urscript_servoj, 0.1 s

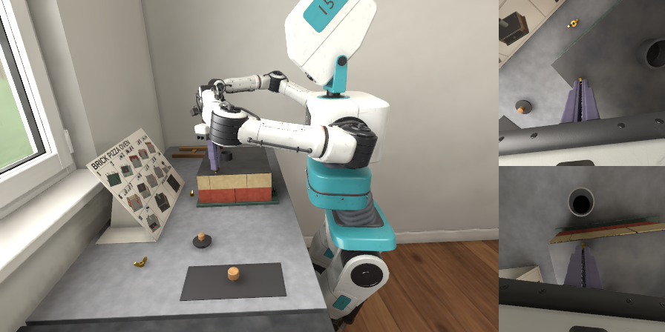R joints 116 42 -111 85 -71 89 135, 517 -265 154, 0 0 -100, -99 11 0, 3. L joints 101 11 -86 80 100 -98 -132, 473 8 153, 0 0 -100, -37 -93 0, 3. Torso joints 355. Base. Camera 211 901 521, 14 -92 -37, -99 -14 -3
servoj([2.0312, 0.7414, -1.9409, 1.4785, -1.2353, 1.5539, 2.3569]) # right
rq_move(249) # right
servoj([1.7626, 0.1885, -1.5081, 1.3887, 1.7403, -1.7041, -2.3066]) # left
rq_move(249) # left
set_torso([0.355])
set_base([0.000, 0.000, 0.0000])

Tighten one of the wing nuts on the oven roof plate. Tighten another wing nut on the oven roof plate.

servoj([2.0479, 0.7342, -1.9694, 1.4807, -1.2202, 1.5386, 2.7262]) # right
rq_move(169) # right
servoj([1.7553, 0.1876, -1.4971, 1.3892, 1.7305, -1.7120, -2.6755]) # left
rq_move(169) # left
set_base([0.000, 0.000, 0.0001])
